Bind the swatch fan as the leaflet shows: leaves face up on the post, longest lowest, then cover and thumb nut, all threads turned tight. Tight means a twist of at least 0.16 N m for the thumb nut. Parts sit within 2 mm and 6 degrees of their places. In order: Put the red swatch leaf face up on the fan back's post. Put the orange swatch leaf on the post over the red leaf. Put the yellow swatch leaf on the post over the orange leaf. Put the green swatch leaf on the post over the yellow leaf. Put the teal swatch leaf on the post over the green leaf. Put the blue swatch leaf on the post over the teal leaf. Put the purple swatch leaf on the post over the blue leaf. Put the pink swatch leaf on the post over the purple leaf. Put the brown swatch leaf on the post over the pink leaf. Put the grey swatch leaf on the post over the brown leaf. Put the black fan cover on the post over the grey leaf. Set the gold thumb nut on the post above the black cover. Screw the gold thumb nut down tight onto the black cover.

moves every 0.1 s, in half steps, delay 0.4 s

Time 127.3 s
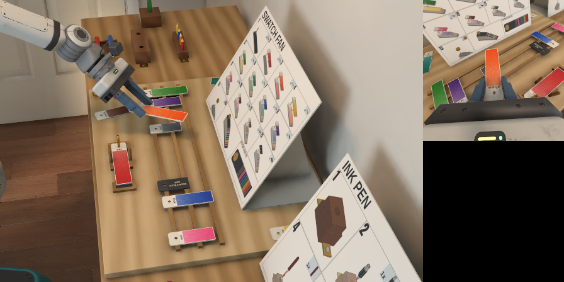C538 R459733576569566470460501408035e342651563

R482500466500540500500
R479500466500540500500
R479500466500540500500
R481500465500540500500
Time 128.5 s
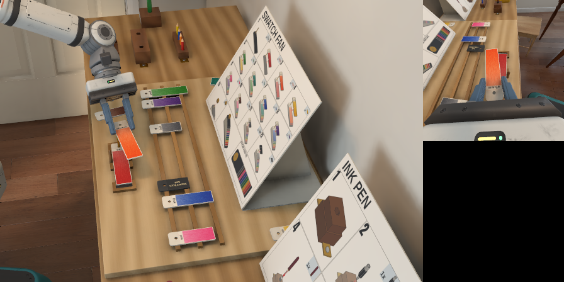C538 R446733555522567429404500470035e355654567

R498508497
R500506500
R500504500
R500502500
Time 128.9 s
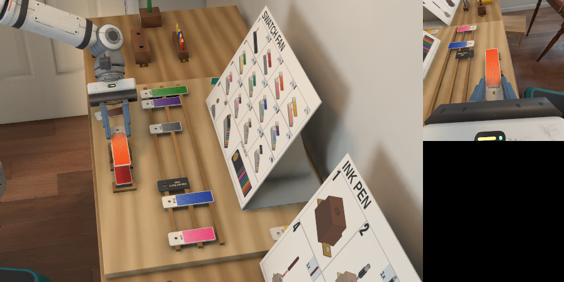C538 R445735552513567427402500482035e358655567

hold
hold
hold
R500500500497500499500
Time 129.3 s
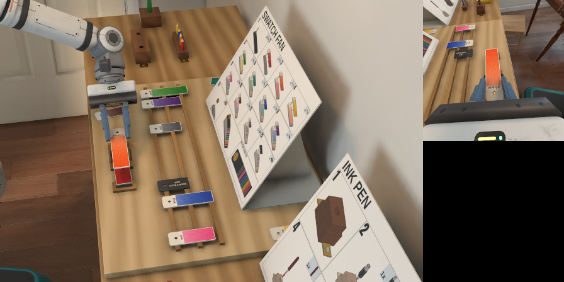C538 R445736552513567427402500482035e358655567

R502502499494500499500
R502502499494500499500
hold
hold
hold
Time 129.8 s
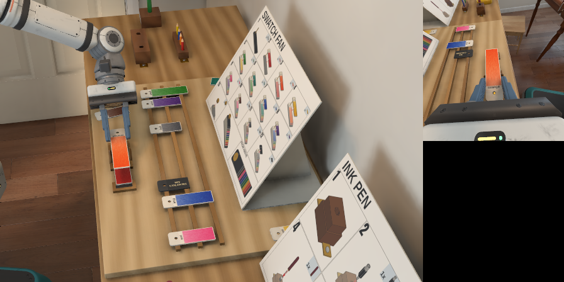C538 R445736551514566426402500482035e358655567

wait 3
R498502501
hold
R497506499
R499510498
R500520500
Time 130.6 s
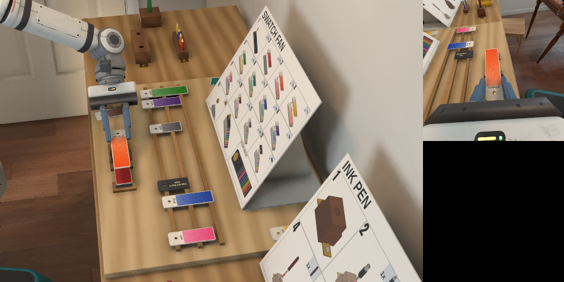C538 R445736551514564425402500482035e359656568

R500530500
R500536500
R500536500
R500524500
